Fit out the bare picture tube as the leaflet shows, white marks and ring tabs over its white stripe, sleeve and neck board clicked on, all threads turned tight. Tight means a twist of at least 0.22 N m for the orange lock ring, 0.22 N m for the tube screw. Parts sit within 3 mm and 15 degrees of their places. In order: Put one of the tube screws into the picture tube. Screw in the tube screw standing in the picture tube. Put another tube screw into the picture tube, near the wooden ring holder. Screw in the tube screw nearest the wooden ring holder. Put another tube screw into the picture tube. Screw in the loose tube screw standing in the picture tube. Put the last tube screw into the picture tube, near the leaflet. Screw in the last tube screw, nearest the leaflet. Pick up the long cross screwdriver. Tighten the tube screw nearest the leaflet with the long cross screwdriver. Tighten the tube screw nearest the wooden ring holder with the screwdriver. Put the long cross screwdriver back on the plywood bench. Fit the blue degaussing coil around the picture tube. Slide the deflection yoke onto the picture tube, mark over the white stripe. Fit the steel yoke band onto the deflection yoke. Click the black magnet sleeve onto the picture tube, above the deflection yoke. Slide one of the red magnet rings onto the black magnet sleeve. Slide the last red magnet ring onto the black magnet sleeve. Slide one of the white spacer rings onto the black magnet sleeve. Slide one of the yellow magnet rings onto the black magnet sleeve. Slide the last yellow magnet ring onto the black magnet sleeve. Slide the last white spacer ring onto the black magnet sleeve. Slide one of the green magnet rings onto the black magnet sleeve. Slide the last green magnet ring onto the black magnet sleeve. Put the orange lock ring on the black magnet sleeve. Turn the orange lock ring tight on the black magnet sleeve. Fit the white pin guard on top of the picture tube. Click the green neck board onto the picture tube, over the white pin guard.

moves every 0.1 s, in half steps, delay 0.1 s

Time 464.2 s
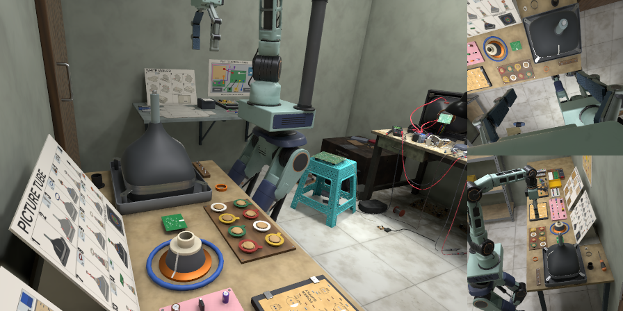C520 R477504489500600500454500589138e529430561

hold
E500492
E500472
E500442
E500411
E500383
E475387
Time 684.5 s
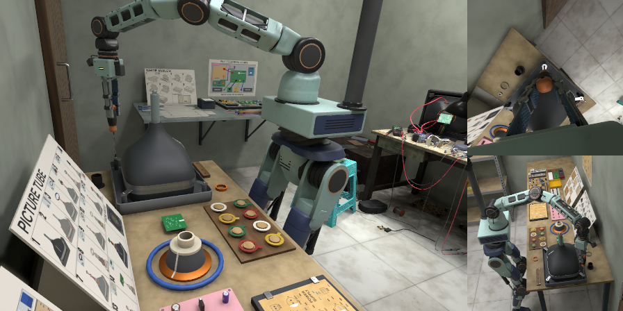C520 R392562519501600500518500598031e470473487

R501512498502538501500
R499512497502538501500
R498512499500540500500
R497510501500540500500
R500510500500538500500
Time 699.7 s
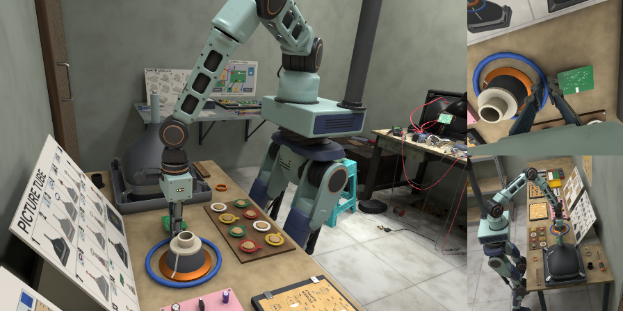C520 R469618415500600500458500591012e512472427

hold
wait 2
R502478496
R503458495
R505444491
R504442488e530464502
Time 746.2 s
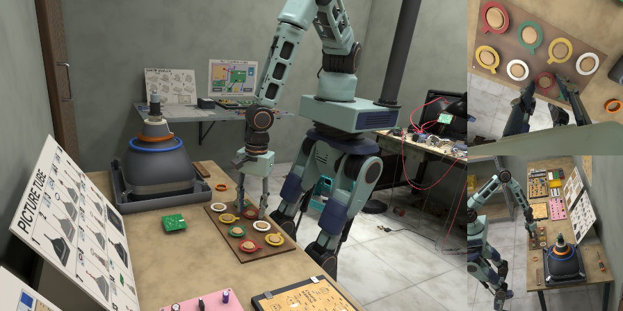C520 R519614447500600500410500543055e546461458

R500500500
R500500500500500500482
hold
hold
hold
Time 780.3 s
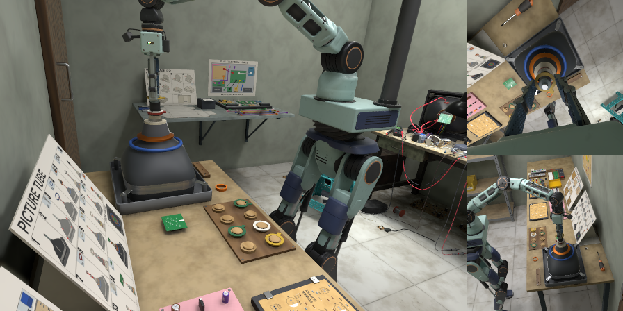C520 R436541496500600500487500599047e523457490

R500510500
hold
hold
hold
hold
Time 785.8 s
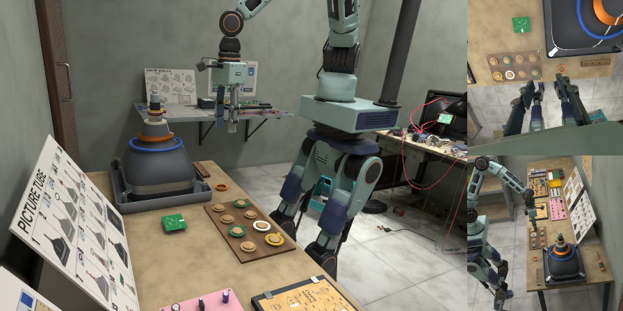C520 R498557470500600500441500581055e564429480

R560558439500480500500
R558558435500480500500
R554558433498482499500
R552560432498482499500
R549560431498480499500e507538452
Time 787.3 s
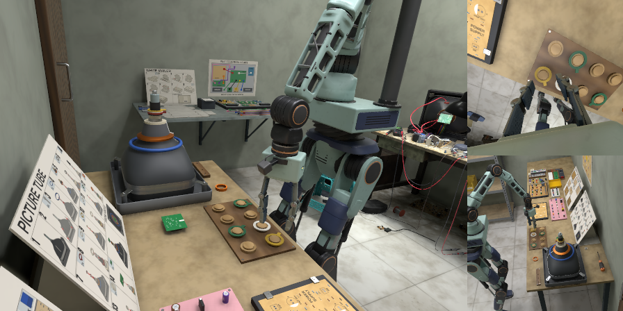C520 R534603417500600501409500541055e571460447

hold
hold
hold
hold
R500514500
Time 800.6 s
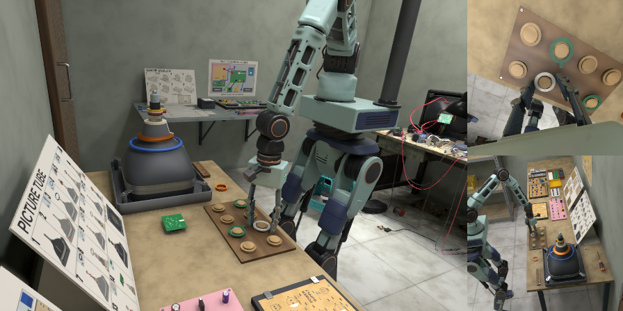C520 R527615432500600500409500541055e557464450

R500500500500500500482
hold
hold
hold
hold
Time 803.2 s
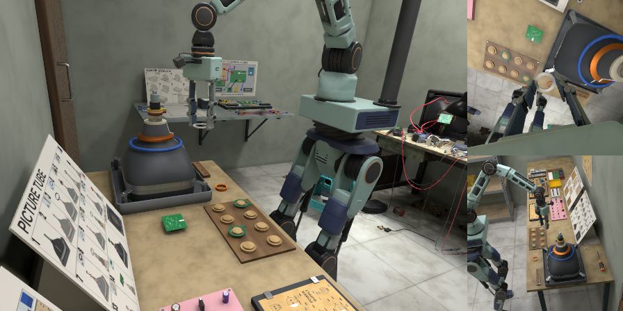C520 R476551468500600500412500547047e550435481

R431434548e475508519
R432438550500502500500
R429440551
R426442552500502500500
R426448552500504500500
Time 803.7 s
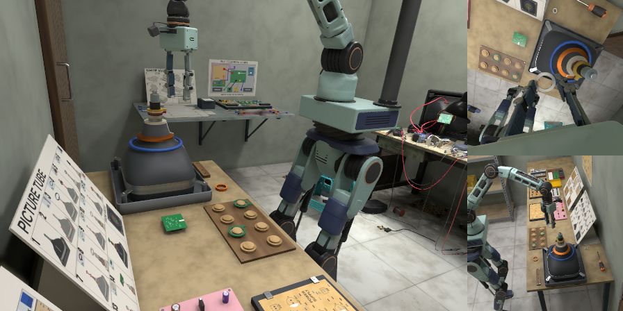C520 R457533481500600500412500548047e542438488

R424458551
R424478553501502503500
R433502549
R455522531499502502500
R478532511
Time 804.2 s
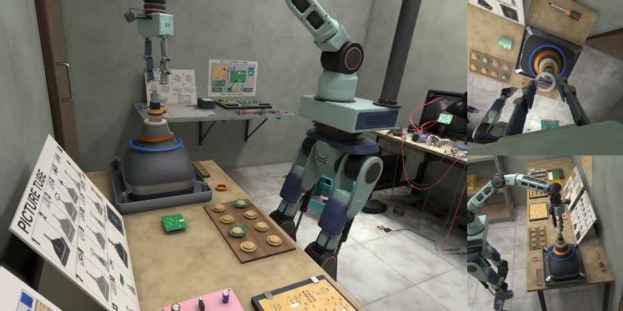C520 R438527495500600501413500550047e526449496

R496522500
hold
hold
hold
R497520501
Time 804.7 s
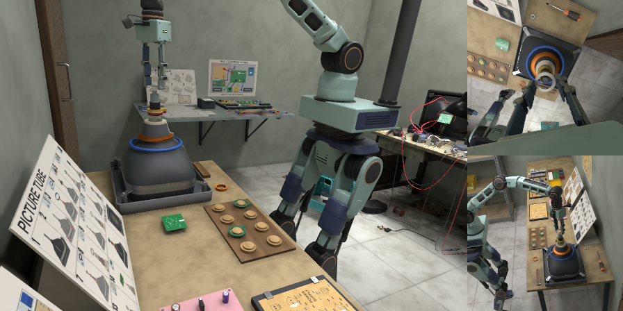C520 R437531496500600500414500550047e524451497

R497540501
R499550502
R500546500
R500536500e497512489
R500522500
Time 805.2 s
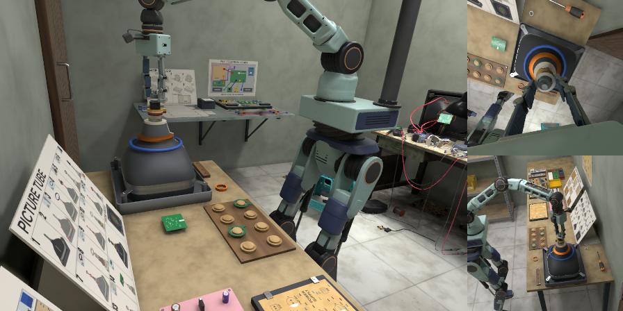C520 R436541496500600500414500550047e523454496

R500510500
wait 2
R501506498
hold
R504506497
hold
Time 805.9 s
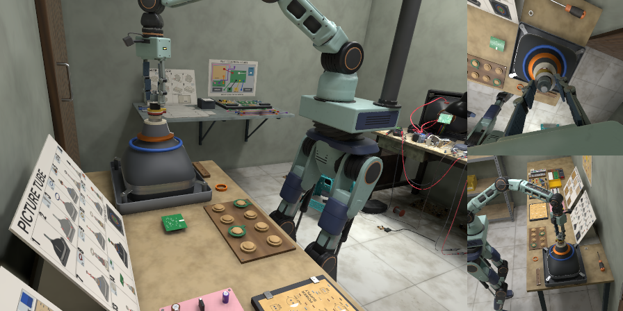C520 R436543496499600500414500550047e522455495

hold
hold
hold
R500508500
R500520500
R500522500
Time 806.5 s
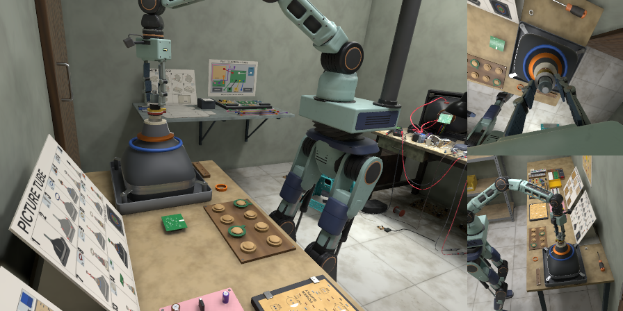C520 R437544496500600500414500550047e522455495

R500516500500500500513
R500508500
hold
hold
hold
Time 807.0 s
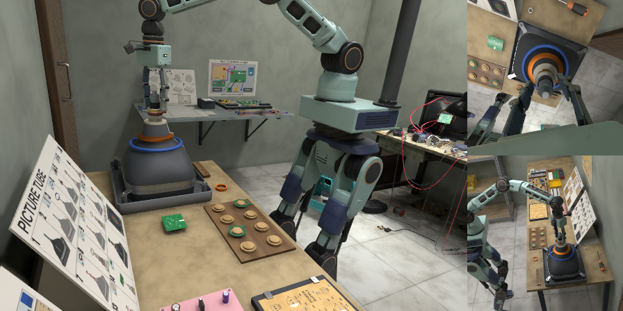C520 R437548496500600500414500550061e522456494

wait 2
R500476500
R500450500
R503424499500506500500
R509412496500514500500
R531418484500524500500
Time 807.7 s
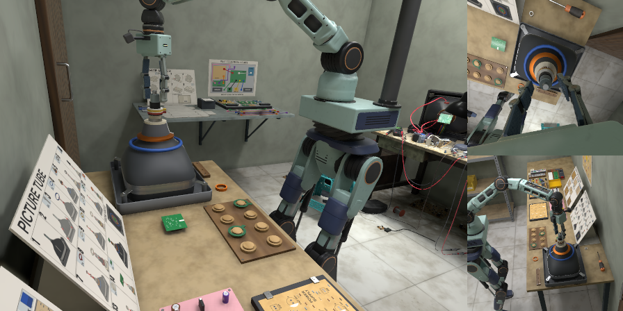C520 R437538496500600500414500552061e524453496

R557440475501530498500
R576486469501530498500e566448468
R582530463500530500495e566456462
R582556463501532498500
R577564468501532498500
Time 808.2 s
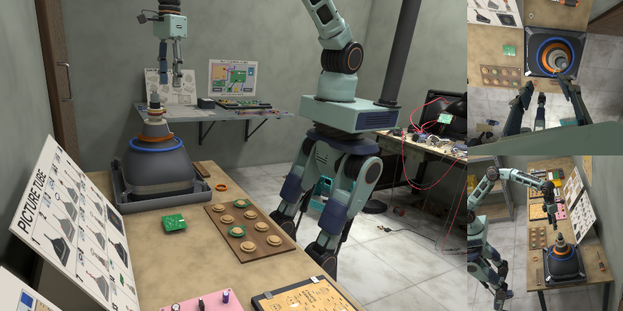C520 R453529489499600500431499572061e539439490

R572570469501532498500
R570574468501532498500
R569576470500530500500
R566576471500530500500
R566578473498532499500e518510464
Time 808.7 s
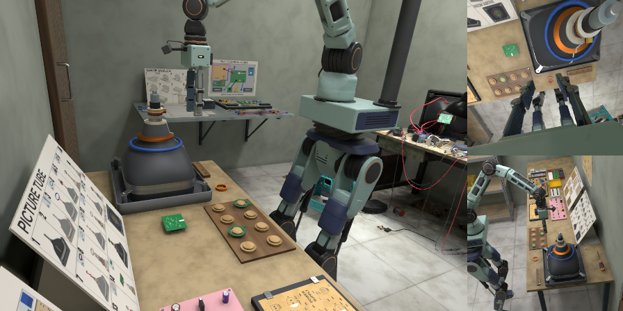C520 R473548480499600500456499590056e550435482

R564582472500532500500
R561580473500530500500
R561580473501530498500
R563584474501532498500
R561584473500530500500
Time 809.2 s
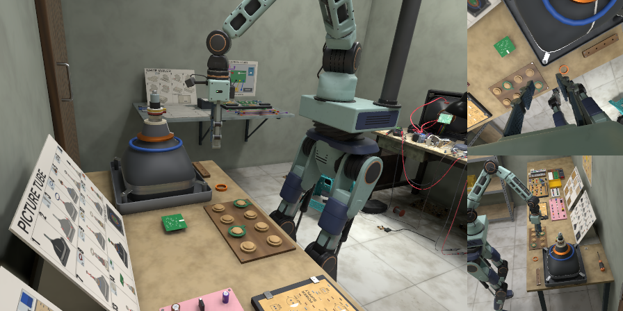C520 R490571473500600501485499599056e554440472

R559582476497530501500
R557582477498530499500
R555582476500530500500e494542463
R548576477500528500500e494542468
R537558485500520500500e489532481
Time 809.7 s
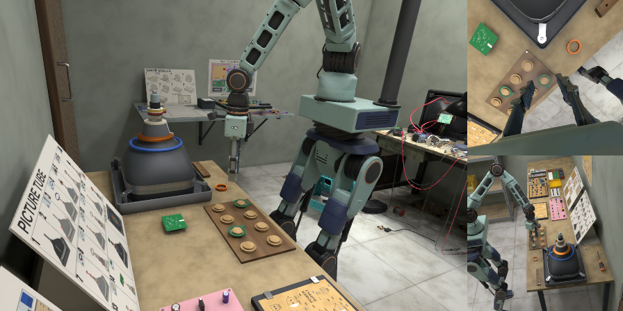C520 R506594466500600500515500599056e553449463

R522538491498514499500e489520490
R511518497e493510496
R503506499e495504502
R500500500500500500500e498498504
hold
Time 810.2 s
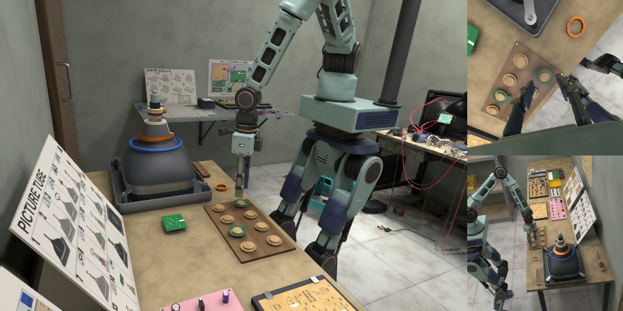C520 R512604463500600500526500596056e551455459

hold
R499514497
R500530496
R501538498
R501538498
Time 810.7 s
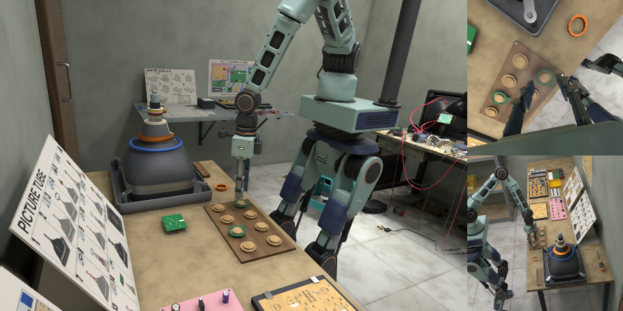C520 R512607463500600500526500596056e549457459

R501532498
R500524500
R500512500
hold
hold
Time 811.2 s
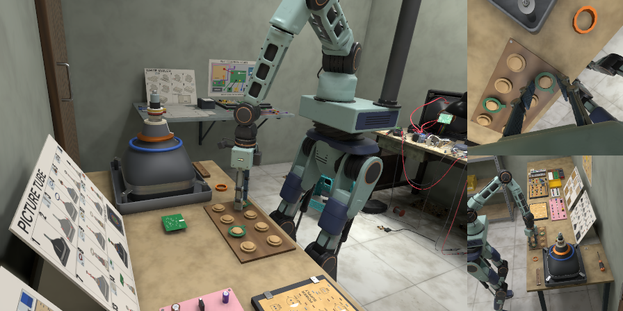C520 R512615463500600500526500596056e544463459

R500500500499500502482
hold
hold
hold
R500500500
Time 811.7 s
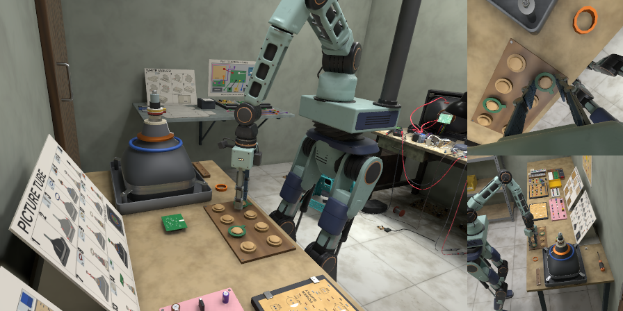C520 R512615463499600500526500596047e544462460

hold
hold
hold
R496476503
R488450505500498500500
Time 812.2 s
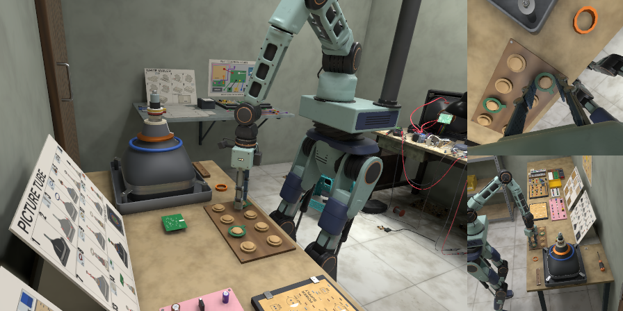C520 R512614463500600500526500596047e543462460

R469430511500494500500
R454422519501490498500
R444414525501488498500e525462513
R442414526503490499500e520466514
R440414525502490501500e511466522
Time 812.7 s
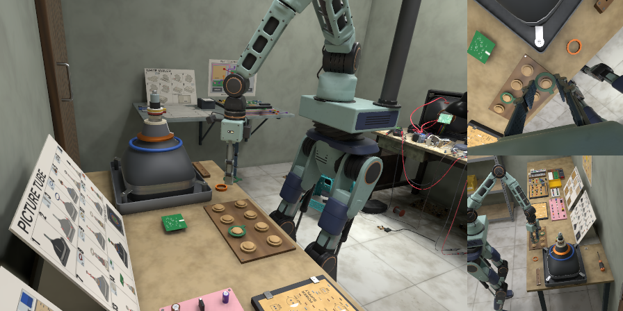C520 R501593468500600500519500598047e550451463

R438416529500490500500e505470525
R435414530500488500500
R436416528500488500500
R434418527502490501500
R434420527502490501500
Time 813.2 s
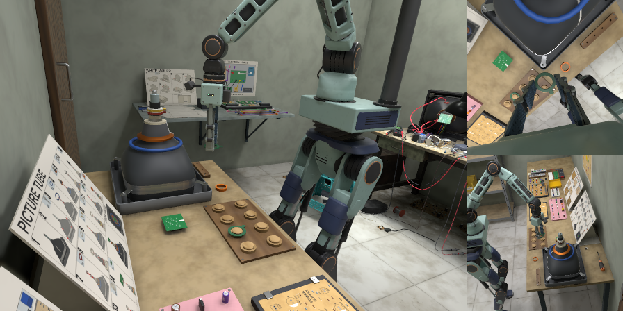C520 R484569475500600500508501600047e551442471

R434418527500488500500
R433418531500488500500
R433422531500490500500
R432422528500490500500e471506521
R429424529500490500500e465512520
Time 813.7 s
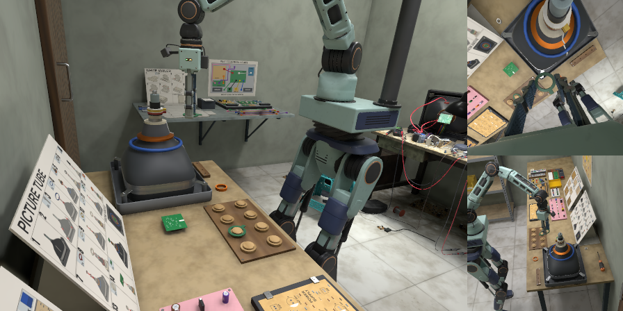C520 R466547483500600500498500600047e547440479

R426426530500490500500e458516526
R425432533500488500500e451524531
R422438534500488500500
R419460535499490502500
R426488532499490502500
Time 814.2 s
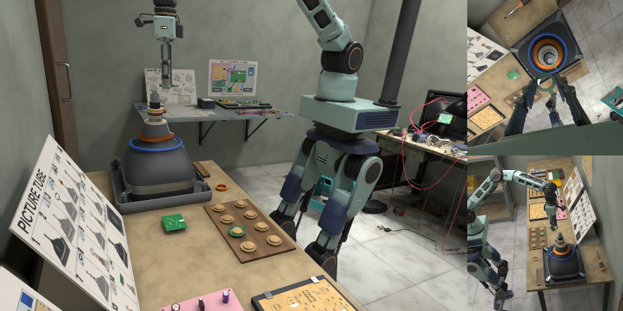C520 R446527492500600501488499599047e534445487

R450516519
R476532508499496502500
R494524499
hold
hold
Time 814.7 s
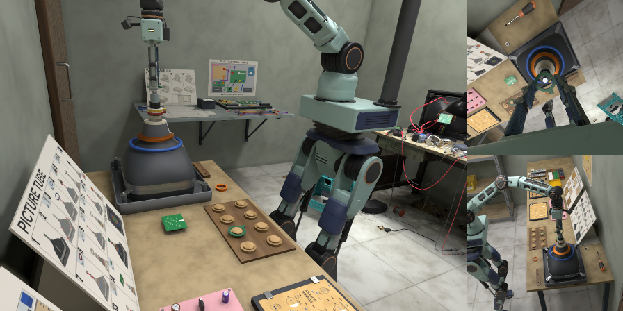C520 R436531496500600500483500599047e524454492

hold
R499520502
R499540502500502500500
R499548502
R500544500500502500500
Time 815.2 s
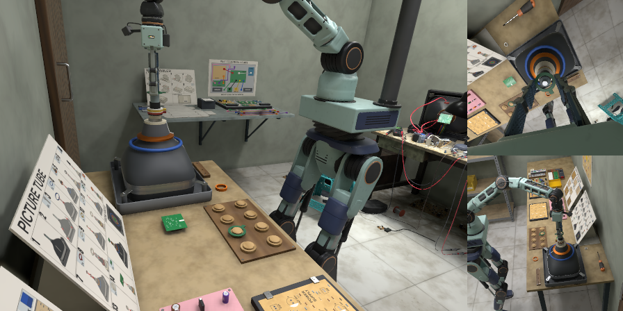C520 R436537496500600500484500599047e524455491

R500532500
R500522500
hold
hold
R500500500
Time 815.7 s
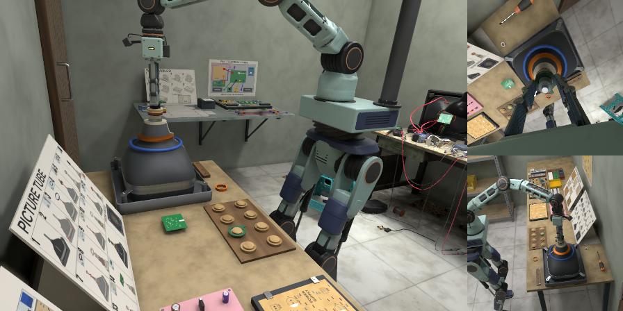C520 R436543496500600500485500599047e523457491

hold
hold
R500508500
R500518500
R500520500
R500514500500500500513
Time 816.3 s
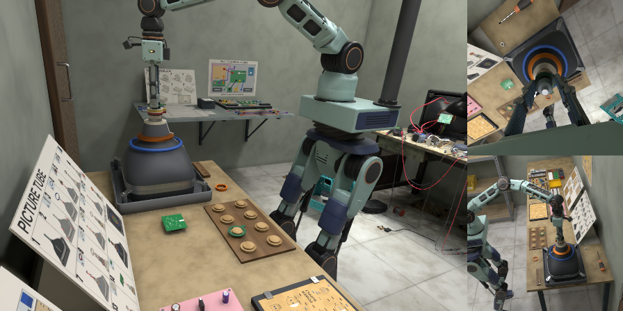C520 R436546496500600500485500599047e522458490

R500506500
hold
hold
hold
hold
R500476500
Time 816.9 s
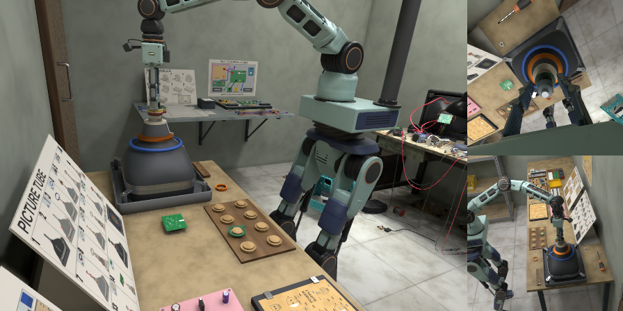C520 R436547496500600500485500599060e522458490

R500450500
R504422497500494500500e512480504
R510412489500488500500
R530422468500484500500
R552446450501480498500
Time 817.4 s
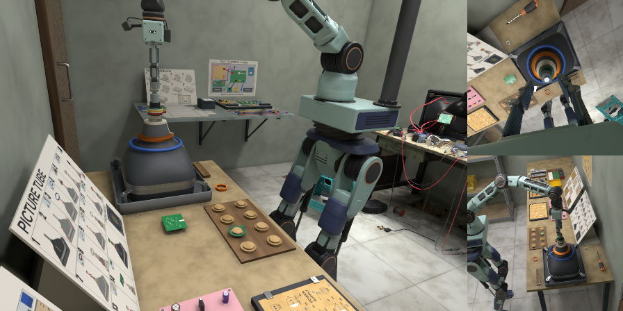C520 R438529494499600500479500598060e525453491

R565486434501478498500
R569524430500480500495
R568546433501480498500
R565554434501478498500e545484465
R562560435500478500500e540490466
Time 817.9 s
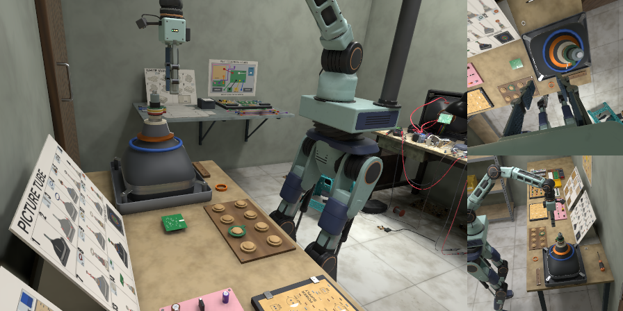C520 R456532476500600500460499591055e540442483

R561564437498478499500e535494471
R561566441499478497500
R559568442501480498500
R557570441500480500500
R556570443500478500500
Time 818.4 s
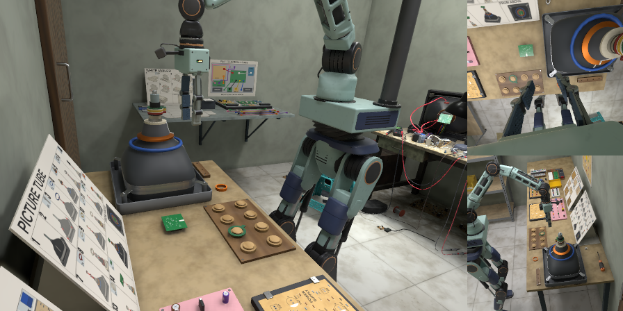C520 R473550459500600500442500581055e549441475

R557572446500478500500
R555574445500480500500
R555574445500480500500
R555576445498478499500e509528464
R552574446498478499500
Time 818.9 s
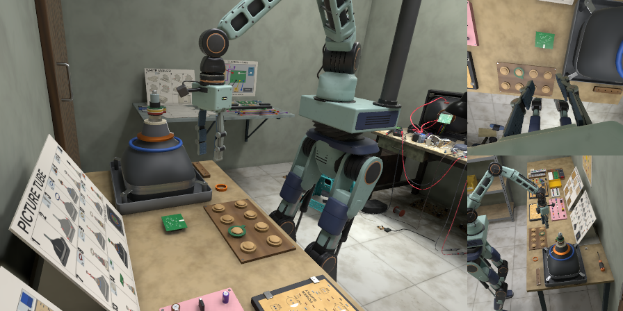C520 R488571444500600501426500568055e553445467

R554578447500480500500
R550578449499480502500
R550578449497478501500
R549574453498480499500
R545570456500482500500
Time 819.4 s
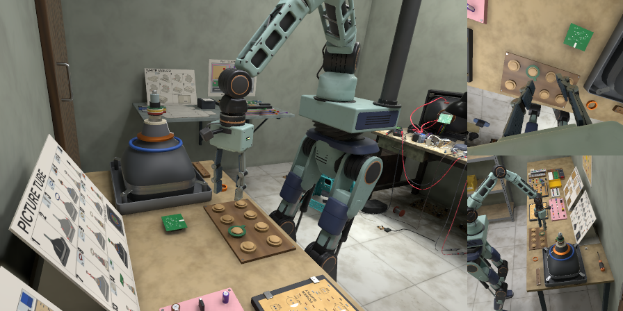C520 R503593430500600500414500551055e554455457

R532556467500486500500
R519538480497490501500
R508518493
hold
R501498498500500500500
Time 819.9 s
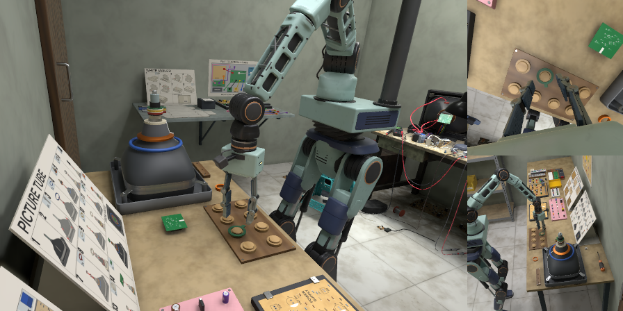C520 R509604424500600500409500542055e555464451

hold
R500502500
R499516502500502500500
R497528501
R498536499500502500500e495530488
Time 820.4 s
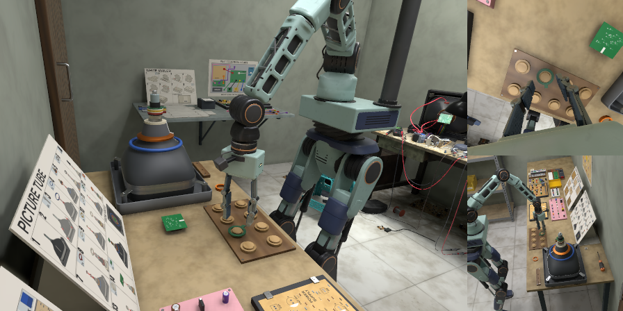C520 R509606424500600500410500543055e554465451

R500538500500502500500
R500532500
R500522500
R500512500
hold
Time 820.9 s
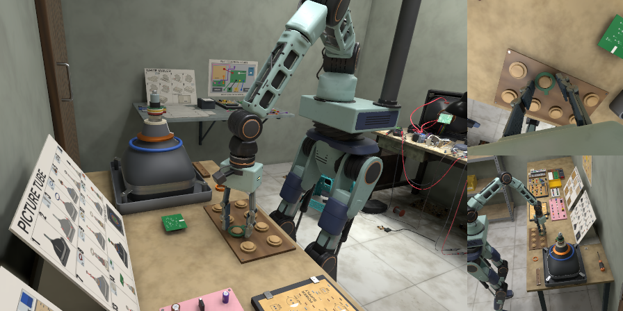C520 R509614424500600500410500544055e553472449

hold
R500500500500500500482
hold
hold
hold
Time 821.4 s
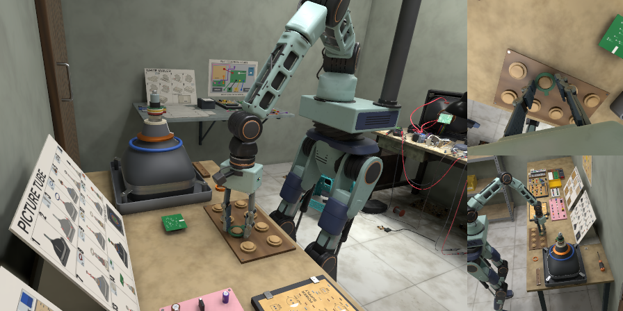C520 R509614423500600500410500544049e552472449

hold
hold
hold
hold
R495476504500502500500
R490452511500504500500
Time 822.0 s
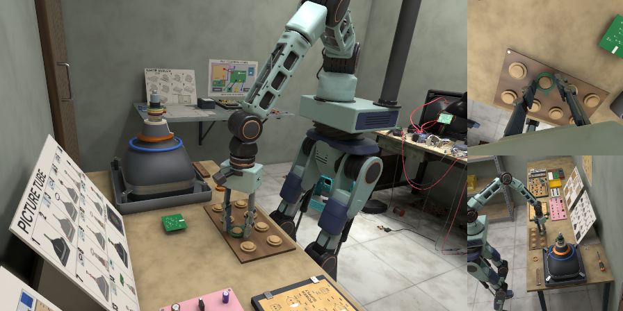C520 R509614424500600500410500544048e552472449

R474432525500506500500
R459424542501510498500
R450418551501512498500
R448420554501512498500
R449420552500512500500e496456534
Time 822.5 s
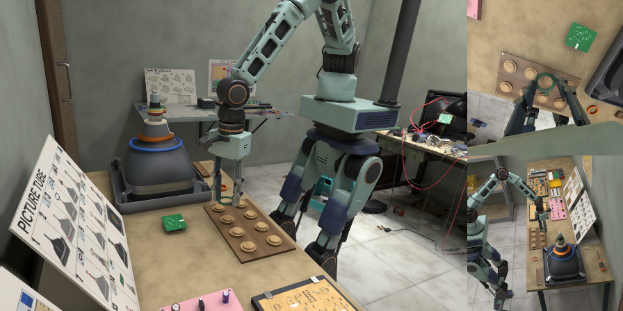C520 R499594433500600500414500551048e551459456

R446420553500512500500
R444422552502512501500
R442422556503512499500
R445424555501510498500
R444424557500510500500
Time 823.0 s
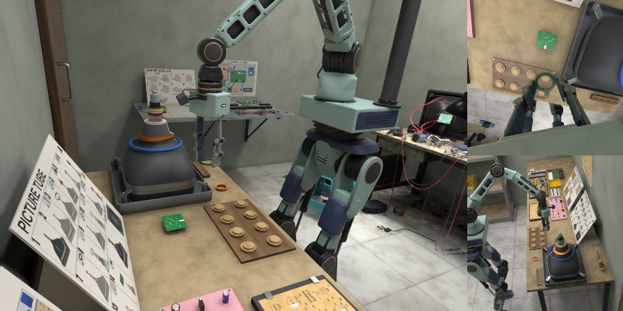C520 R484572448500600500421500561048e550447467

R442424556500512500500
R443426554500512500500
R441426558502512501500e486490527
R441428558502512501500e484496523
R441430558500512500500e477498527
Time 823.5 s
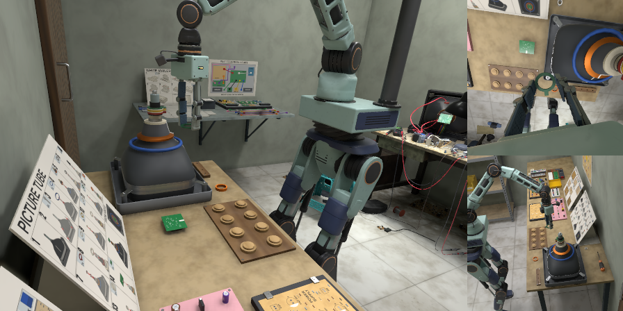C520 R468551464500600500428500569048e546442477

R440432561500512500500
R440434561500512500500
R437436562500512500500
R434440563500512500500
R432446567500512500500
